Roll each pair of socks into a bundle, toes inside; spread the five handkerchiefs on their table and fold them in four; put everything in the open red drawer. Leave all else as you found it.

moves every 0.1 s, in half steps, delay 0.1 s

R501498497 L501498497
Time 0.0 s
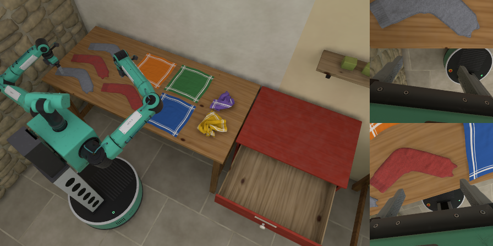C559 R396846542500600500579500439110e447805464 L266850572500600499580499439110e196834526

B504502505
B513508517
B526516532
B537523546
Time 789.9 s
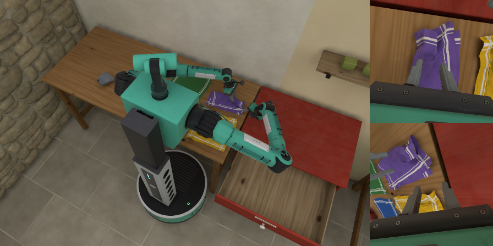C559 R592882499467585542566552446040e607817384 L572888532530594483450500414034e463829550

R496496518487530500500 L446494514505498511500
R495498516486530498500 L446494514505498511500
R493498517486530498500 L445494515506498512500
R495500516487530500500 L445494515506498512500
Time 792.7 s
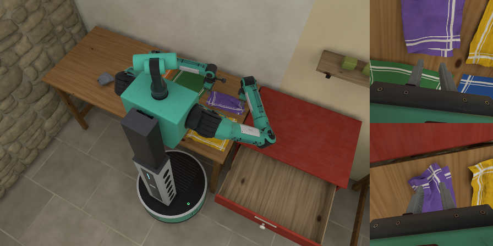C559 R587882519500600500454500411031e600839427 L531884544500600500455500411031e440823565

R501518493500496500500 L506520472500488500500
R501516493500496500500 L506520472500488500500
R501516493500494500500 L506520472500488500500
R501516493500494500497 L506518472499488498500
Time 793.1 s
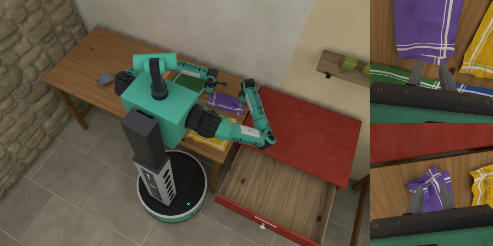C559 R588886517500600500458500409031e600840425 L533889537500600501463501407031e443826562

R501518493500496500500 L504518473499488498500
R501518493500496500500 L504520473500488500500
R499516494500496500500 L506520472500488500500
R499514494502496499500 L505518475500490500500
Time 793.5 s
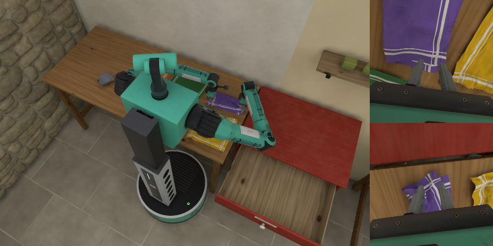C559 R589890516500600500461500408028e600840424 L535893532500600500472500404031e445830559

R500508496 L502510486500494500500
hold
hold
L497498499
R497500499
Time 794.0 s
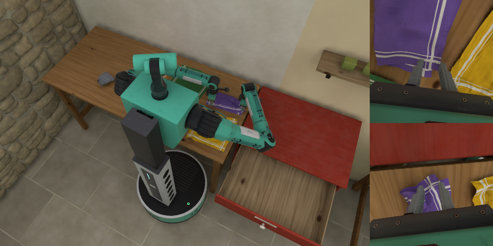C559 R589892516500600500462501407028e599841422 L535895529500600500475500403031e447832557

R495506498 L497506499
R495516498 L497512499
R495520498 L498516501
R495520498500500500503 L500516500
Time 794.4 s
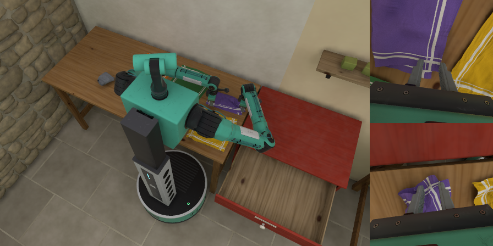C559 R589895515500600501462501407028e599841422 L535897529500600500475500403031e447833557

R496518497e498502505 L499516498
R496518497500500500493e500500504 L497516499500500500496
L496510502
R496502500500500500496 L499502503500500500490
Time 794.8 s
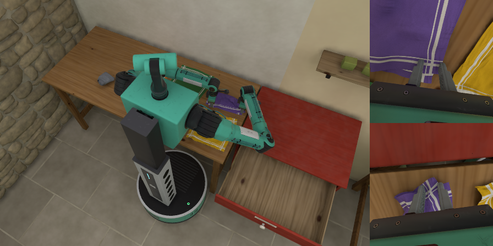C559 R588899515500600500462500408024e598842422 L535901529500600500475500403030e447834555

R498502501 L500500504
R498502501498500501495 L500500504500500500497
L498502505
R498502501499498498496 L498502505500500500495
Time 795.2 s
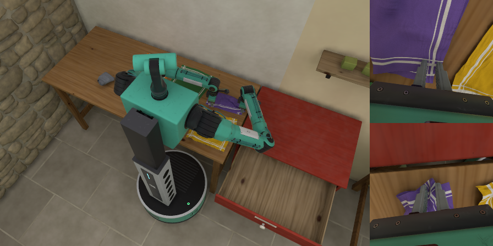C559 R588899516500600500462500408015e598842422 L536901530500600500475500403018e447834555

L499500507
R497502499500500500497 L499502507500500500496
R498502501 L498502505
R498502501498500501497 L498502505500498500497
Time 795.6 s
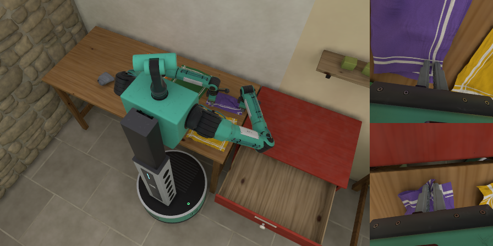C559 R589899516501600501462501407008e598842423 L536901531500600500475500403009e447834556

L498502505
L498502505
R498502501 L499502507
hold
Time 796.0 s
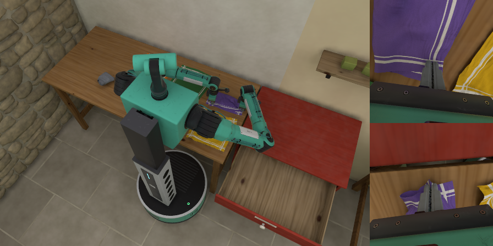C559 R589899516500600500462500407002e598842423 L536901532500600500476500403001e447834556

hold
L499502503
hold
hold
hold
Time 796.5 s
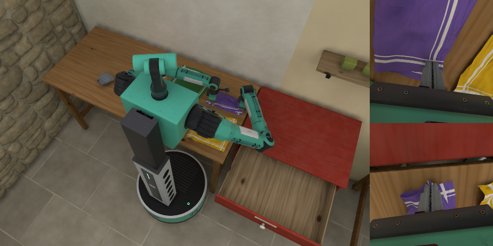C559 R589899516500600500462500407002e598842423 L536901533499600500476500403001e447834556

R498492501504500498500 L496492505504502498500
R497484504505498497500 L494482505507504496500
R497476504507498496500 L492474506507506496500e496482513
R496472505507498496500 L492472506508506498500e498478514
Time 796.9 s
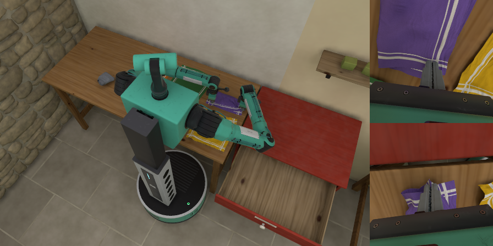C559 R589897517501600503463503407002e599842423 L536899533501600503474503404001e447833557

R496474505507500496500 L493474508508504498500
R496476506507500496500 L493476508508504498500
R497476508507498496500 L495474512510504497500
R497474513510496497500 L496474513509502495500
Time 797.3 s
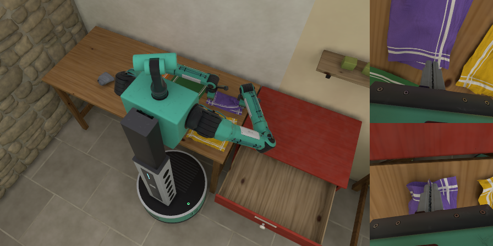C559 R588892518504600508464509407002e600841421 L535893536503600509470510405001e446829560

R498472514512498496500 L497474515509502495500
R497472517512498496500 L496474518512502496500
R499474521512498496500 L498476521512502496500
R500474522511498495500 L498476523512502496500
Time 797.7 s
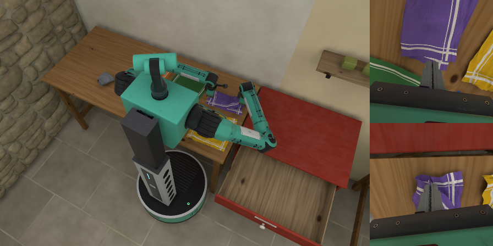C559 R588886522506598517466518408002e600840421 L535888539506598517469518407001e445826562

R499472525511498495500 L499476525512502496500
R499474525510498497500 L501476524510502497500
R500482513505498497500 L498484514505502497500
L497494504
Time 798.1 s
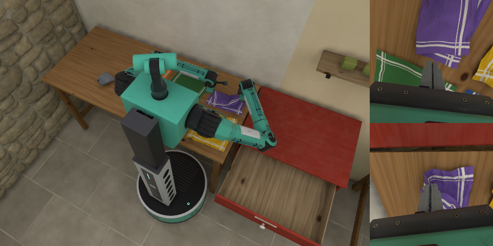C559 R589881527508597524468525409002e600839423 L535883545508597524468526409001e444822564

R497498499502500499500
hold
hold
hold
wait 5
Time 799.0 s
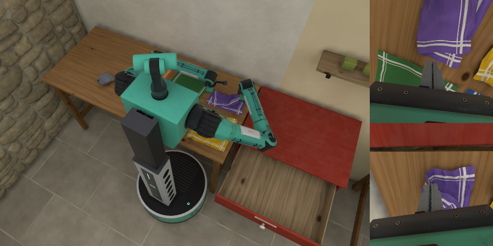C559 R589881527509596525468526409002e601839422 L535883545509597524468526409001e443822564

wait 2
L501508488496496502508
L502518479490492503516
L505522475486490503500
L506520477486490503508
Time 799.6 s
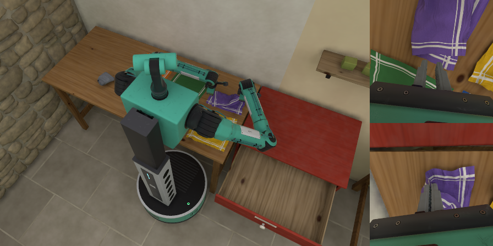C559 R589881527509596525468526409002e601839422 L536886542506598520471521407017e445824563

L505520475486490503500
L505520475488490504509
L505520475488490504500
L503520476486490503508
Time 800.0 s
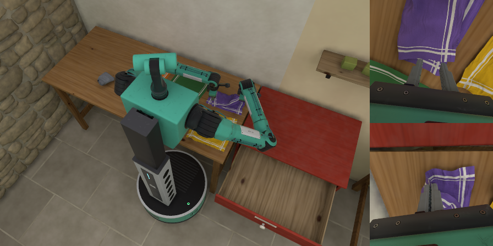C559 R589881527509596525468526409002e601839422 L538891537502599511478511403034e447828559

L503520476486490503500
L504518478487490502500
L503512485
L500502496
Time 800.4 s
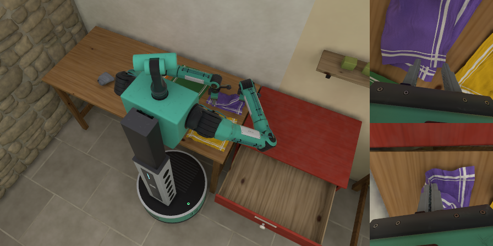C559 R589881527509596525468526409002e601839422 L539895532500600501485501401042e449832556

L497498499500500500500
hold
L497500499
L497508499
L497520499
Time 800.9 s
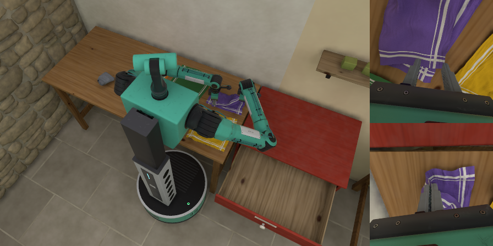C559 R589881527509596525468526409002e600839423 L539896532500600501486501401042e449833555

L497526499
L497524499e503504496
L497514499
hold
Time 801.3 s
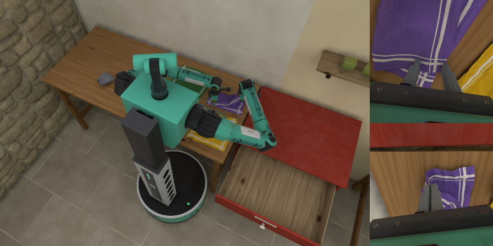C559 R589881527509596525468526409002e601839422 L539901532500600501486501401042e449834554

hold
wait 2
L498504501500500500494
hold
L497504504500500500492
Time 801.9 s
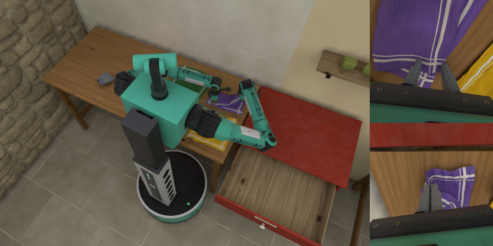C559 R589881527509596525468526409002e601839423 L539901532500600501485501401039e450834554

L498504505
L498504505500500500496
L498504505
L496504506500498500495
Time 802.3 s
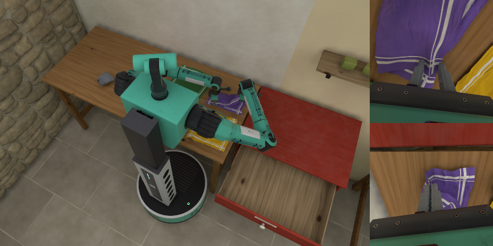C559 R589881527509596525468526409002e601839423 L539901532500600500485500401027e450834555

L497504508
L496504506500500500495
L496504506
L498504505500500500495
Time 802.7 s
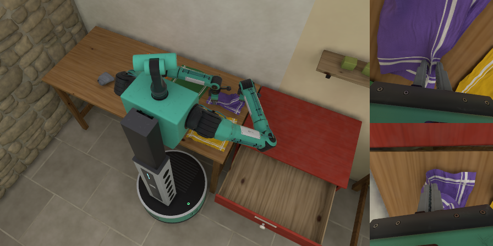C559 R589881527509596525468526409002e600839423 L539901534500600500486500401018e450834555

L499504507
L496504506502500499496
L496504506
L496504506500500500497
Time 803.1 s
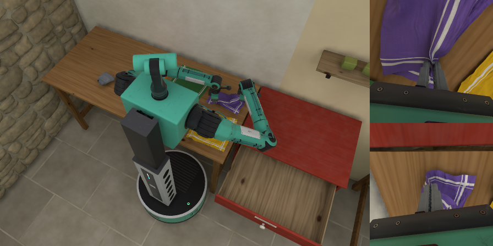C559 R589881527509596525468526409002e600839423 L540901535500600500486500401009e449834555

L496504506
L497504504
L498504505500500500495
L497504508
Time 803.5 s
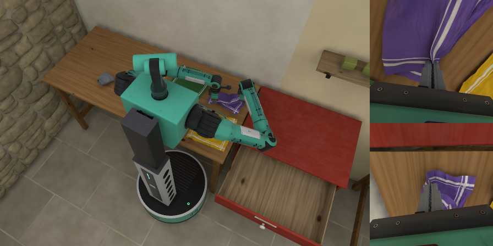C559 R589881527509596525468526409002e601839423 L540901536500600500486500401002e449834555

hold
hold
hold
L495492503506502499500
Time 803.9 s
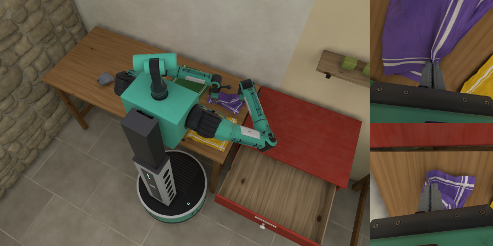C559 R589881527509596525468526409002e601839423 L540901536500600500485500401002e449833555

L493480504511506499500
L493472504513506498500
L493468504513506498500
L492470506513508498500
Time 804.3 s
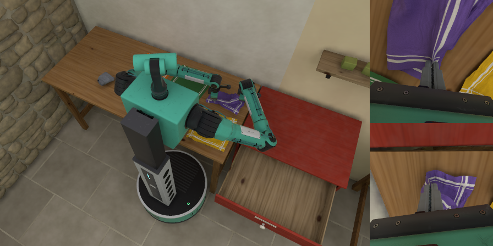C559 R589881527509596525468526409002e601839423 L539898537501600506482506402002e449832557

L493472508512510496500
L493472513512510496500
L492472515510508497500
L492474520510508497500
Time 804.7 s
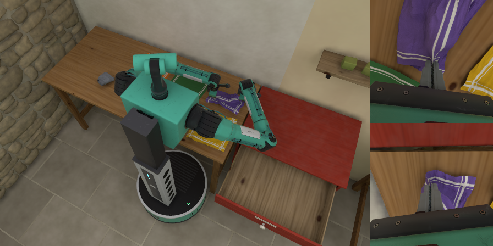C559 R589881527509596525468526409002e601839423 L538892539504599515476515404002e448828559

L492474524512510496500
L492474524512510496500
L492476524510508497500
L493484517506504499500
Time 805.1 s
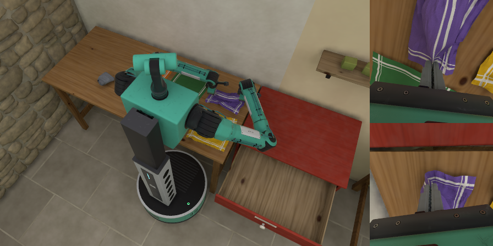C559 R589881527509596525468526409002e601839422 L537886545508597523469524408002e445824563

hold
hold
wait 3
L497500499
hold
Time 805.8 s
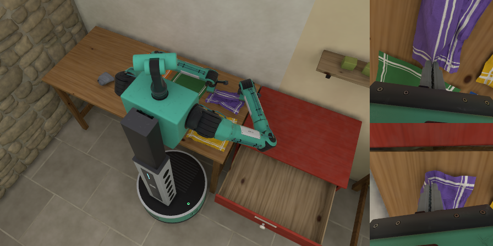C559 R589881527509596525468526409002e601839422 L536884546508597525468526409002e444823564

hold
hold
R488506486509504495500 L492506493509504495500
R479514472517506494500 L485514488519508493500e492500502
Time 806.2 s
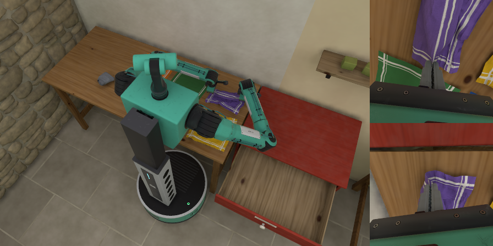C559 R589881527509596526468527409002e601839422 L536885546509596525468527409002e444823564

R475516468520508492500 L481516485522508491500
R476516472522508491500 L483514489522506491500
R478520475522506491500 L485518492522506491500
R482518478520506492500 L488518495520508492500
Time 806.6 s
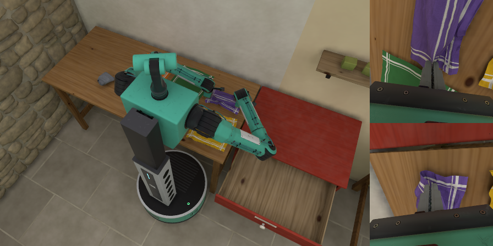C559 R584885521517590539465543417002e599841411 L533889543517590540465543417002e443824564

R481518480517506494500e490508463 L489518492516506492500
R481520480512506494500e489508470 L489518492512504494500
R483524480511506495500e487510471 L490520494511504495500
R486524480511504495500 L492520493511504495500
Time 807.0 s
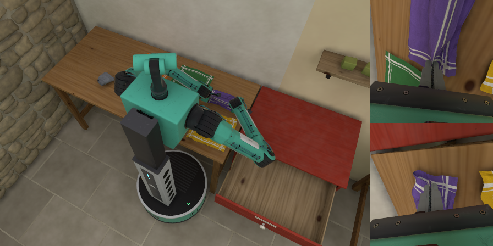C559 R581890516524584549464554424002e596843401 L531893542523584549464554424002e441826563

R487524484511504495500 L495520494512506494500
R489522488511504495500 L495518496511506495500
R492514493507502496500 L496510497505502497500
L496502500502500499500
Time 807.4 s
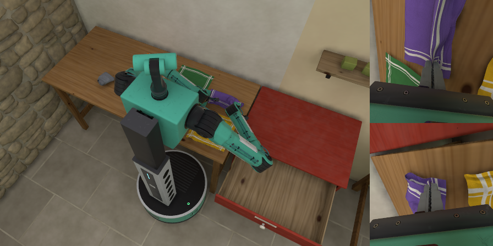C559 R579895513528580554464561429002e593846395 L531897541528579554464561430002e441829561

L497500499
hold
hold
R496498497
L496498497
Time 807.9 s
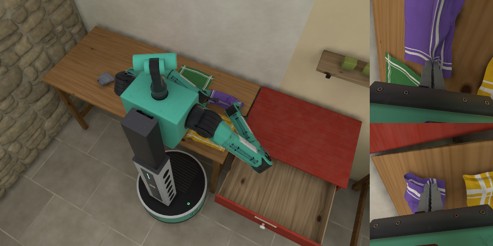C559 R578896513528579555464562430002e592846395 L530898541528579555464562430002e441829561

R498500496 L496500497
R498500496500502500505 L496500497500500500510
R497496499 L498498501500500500506
R499494503500500500506 L499494503500500500503
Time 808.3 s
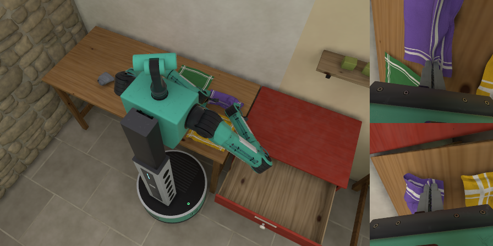C559 R578896513528579555464562430003e592846394 L530898541528579555464562430002e441830561

R500492504 L499492503
R499492503500500500505 L499494503500500500505
R499494503 L499494503
R498494501 L498494501
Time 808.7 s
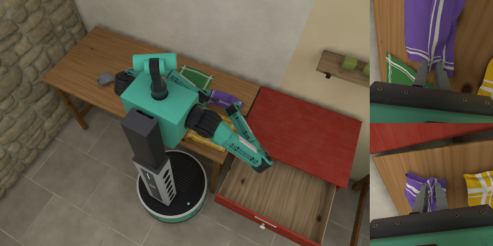C559 R579895513528579554464561430015e592846395 L530897541528579555464562430016e441829561

R494494492498500501500 L492494488
R488496481496500502500 L486494478496500502500
R485496476496500502500 L484494472495500503500e500500500
R485496476495500503500 L483494471495500503500e503498501
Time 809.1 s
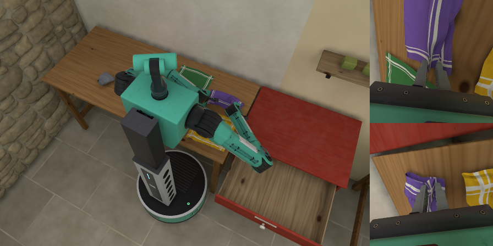C559 R578894512528580553463560429015e592846394 L529896539527580554463560429016e441829561

R486496478495500503500 L483496471495500503500
R486496478494500501503 L484496472495500503503
R485496476494500501500e508488494 L484494472495500503500
R486498478495500503500e508488494 L485494474
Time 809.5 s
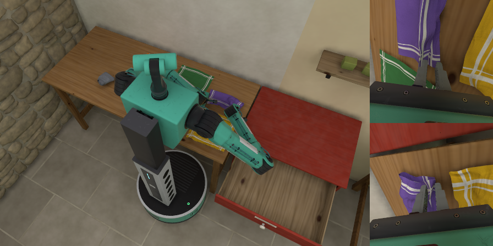C559 R575894507526582550462557427017e593844392 L526895533526582551462557427019e441830561

R493498486 L489496483498500501500
hold
R497498499
hold
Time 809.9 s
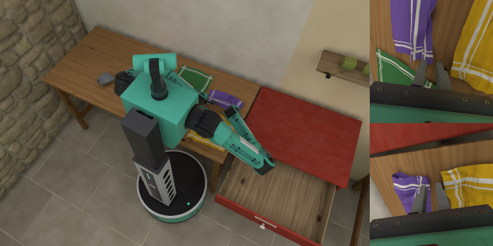C559 R574894504525584548461555426018e594842391 L524895529525584549462555426019e441830561

hold
hold
R499484503489500505497 L501486502489500505497
R500470504480500510500 L504474507479500511500
R500466509475500513500 L506472512475500513500
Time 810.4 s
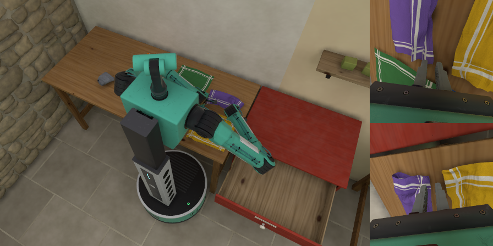C559 R574893504524586546461552424016e595842392 L525894529523585547461552424017e441830561

R501472511475500513500 L506476512475500513497
R502480513475500513500 L509482513477500512500
R504488512477500512500 L512488519477500512500
R506492520480498510497 L516494528478500509500
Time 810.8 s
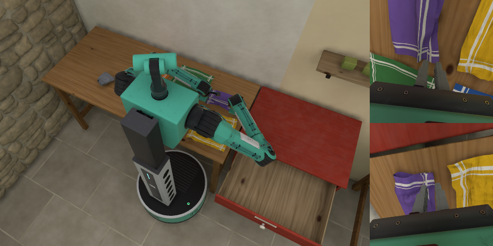C559 R574887506515594529456533416015e597842403 L527889533514594530457533416013e440826564

R510498529482498509500 L521498536481500507500
R515502537484500508500 L525502545486500507500
R519502542485502506500 L530502554486500507500e519484502
R520504544485500506500 L530504554486502507500
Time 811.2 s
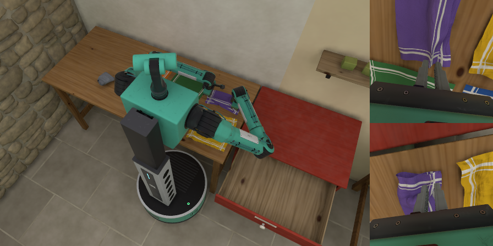C559 R578887513507599514455516412012e597844414 L532889542507599514455516412013e441824564

R518504540486500507500e499496564 L528504551486502507500
R513506529486500507500 L519506537486500507500
R507506519486500507500 L513504525487500505500
R502510508 L505510511493500504500
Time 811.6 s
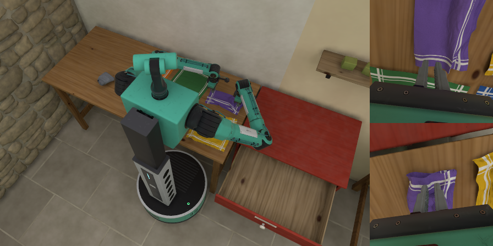C559 R582889521502600502454503411012e597844427 L538890552501600503454503411013e446822564

R499514503498500501500 L500516504
R497524499 L498524501500500500500
R498530501 L498532501
R498536501 L498538501
